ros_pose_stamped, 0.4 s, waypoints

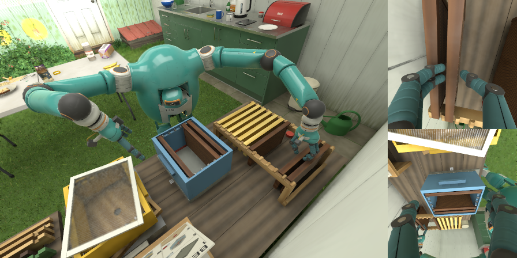R 451 -249 1060, -9 36 -93, -97 -22 1, 126, tips 0 -75 146, 12 74 146, -12 74 146. L 653 420 863, 17 3 -98, -96 -23 -17, 27, tips 0 23 146, 12 -21 147, -12 -21 147. Base. Camera 933 -159 1528, -68 21 -70, 37 93 -8
right_pose: {position: {x: 0.4510, y: -0.2487, z: 1.0597}, orientation: {x: -0.767, y: 0.612, z: 0.151, w: 0.116}}
right_gripper: {position: 0.1261}
right_thumb: {thumb_x: 0.0000, thumb_y: -0.0746, thumb_z: 0.1459}
right_index: {index_x: 0.0115, index_y: 0.0741, index_z: 0.1464}
right_middle: {middle_x: -0.0115, middle_y: 0.0743, middle_z: 0.1462}
left_pose: {position: {x: 0.6531, y: 0.4205, z: 0.8631}, orientation: {x: -0.782, y: 0.617, z: -0.058, w: 0.066}}
left_gripper: {position: 0.0275}
left_thumb: {thumb_x: 0.0000, thumb_y: 0.0231, thumb_z: 0.1457}
left_index: {index_x: 0.0115, index_y: -0.0215, index_z: 0.1465}
left_middle: {middle_x: -0.0115, middle_y: -0.0214, middle_z: 0.1466}
base: {forward: 0.0000, left: 0.0000, turn_left: 0.000}

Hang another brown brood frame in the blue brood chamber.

right_pose: {position: {x: 0.4511, y: -0.2487, z: 1.0596}, orientation: {x: -0.767, y: 0.612, z: 0.151, w: 0.116}}
right_thumb: {thumb_x: 0.0000, thumb_y: -0.0747, thumb_z: 0.1460}
right_index: {index_x: 0.0115, index_y: 0.0740, index_z: 0.1465}
right_middle: {middle_x: -0.0115, middle_y: 0.0742, middle_z: 0.1462}
left_pose: {position: {x: 0.6496, y: 0.4191, z: 0.8542}, orientation: {x: -0.782, y: 0.617, z: -0.058, w: 0.066}}
left_gripper: {position: 0.0200}
left_thumb: {thumb_x: 0.0000, thumb_y: 0.0181, thumb_z: 0.1456}
left_index: {index_x: 0.0115, index_y: -0.0224, index_z: 0.1466}
left_middle: {middle_x: -0.0115, middle_y: -0.0203, middle_z: 0.1467}
